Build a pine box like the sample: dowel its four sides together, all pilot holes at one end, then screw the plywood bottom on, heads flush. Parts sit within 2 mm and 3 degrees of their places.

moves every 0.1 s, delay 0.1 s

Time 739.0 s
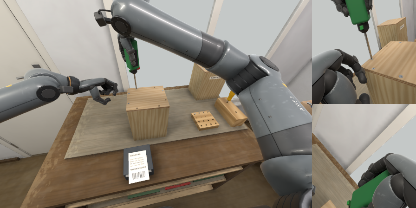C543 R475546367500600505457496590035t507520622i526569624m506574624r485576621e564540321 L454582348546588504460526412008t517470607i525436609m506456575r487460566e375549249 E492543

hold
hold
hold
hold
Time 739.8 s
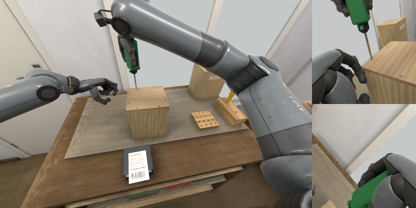C543 R475547367500600505457496590035t507520622i526569624m506574624r485576621e564540321 L454582348546588504460525412008t517470607i525436609m506456575r487460566e375549249 E492543

R500507502
R500498501
R500489500e497491499
R501480499e497487498
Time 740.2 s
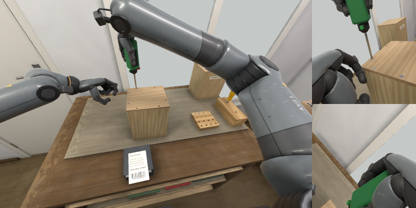C543 R475546366501600504458497590035t508520622i526569624m506574624r485576621e564540320 L454582348546588504460525412008t517470607i525436609m506456575r487460566e375549248 E492543

R506477498e502488497
R514481498
R527488501
R539495504t510548479
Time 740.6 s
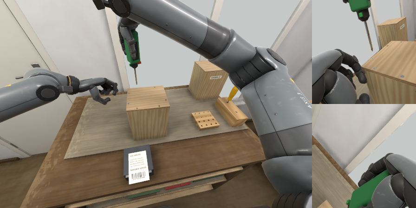C543 R478538366500600503458497591035t510520623i526570624m506574624r485575621e565535319 L454582348547588504460525412008t517470607i525436609m506456575r487460566e375549248 E492543

R549499505
R552499504
R552499503
R551498503
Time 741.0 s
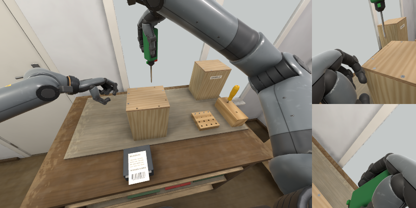C543 R497538367500600503459497591035t509520623i526569624m506574624r485575621e579538316 L454582348547588504460525412008t517470607i525436609m506456575r487460566e375549247 E492543

R551499504e537504481
R551499505e535502479
R551498504
R552498504
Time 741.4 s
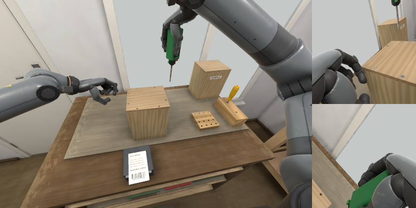C543 R519538369500600503459497591035t509520623i526569624m506574624r485575621e595541308 L454582348547588504460525412008t517470607i525436609m506456575r487460566e375549248 E492543

R551499504t510547480
R552499504
R552499503
R551499503
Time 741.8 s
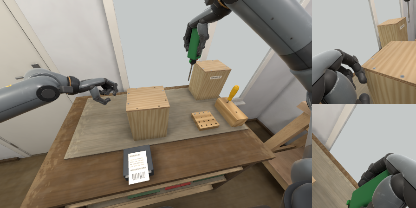C543 R541538371500600503458497591035t509520622i526569624m506574624r485575621e607542298 L454582348547588504460525412008t517470607i525436609m506456575r487460566e375549248 E492543

R549502504
R545506504e516497476
R538514503
R531523502
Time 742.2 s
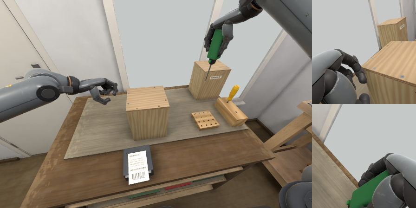C543 R562539373500600503458497591035t508520622i526569624m506574624r485575621e615542288 L454582348546588504460525412008t517470607i525436609m506456575r487460566e375549248 E492543

R523534501t509547480
R517542501
R514548501
R513548501
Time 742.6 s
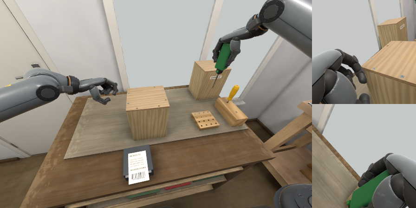C543 R573553374500600503458498591035t508520622i526569624m506574624r485576621e620542278 L454582348546588504460525412008t517470607i525436609m506456575r487460566e375549248 E492543

R513549500
R512548500
R512547500
R510543500e502500494
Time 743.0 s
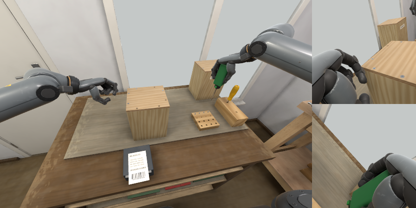C543 R579575375501600503458498591035t507520622i526569624m506574624r485576621e623542270 L454582348546588504460525412008t517470607i525436609m506456575r487460566e375549248 E492543

R507534500e501500497
R503524500
R500512499
R499503499
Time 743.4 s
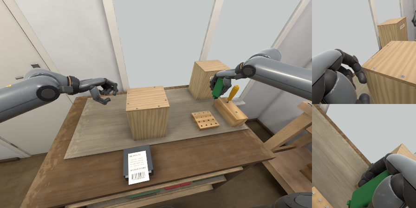C543 R582591375501600503458498591035t507520622i526569624m506574624r485576621e624543268 L454582348546588504460525412008t517470607i525436609m506456575r487460566e375549248 E492543

hold
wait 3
R499498500
hold
hold
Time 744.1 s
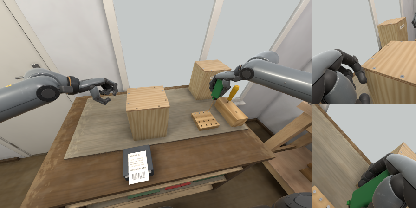C543 R582592375501600503458498591035t507520622i526569624m506574624r485576621e624544268 L454582348546588504460525412008t517470607i525436609m506456575r487460566e375549248 E492543

R500499500
hold
hold
R499501500500500501500
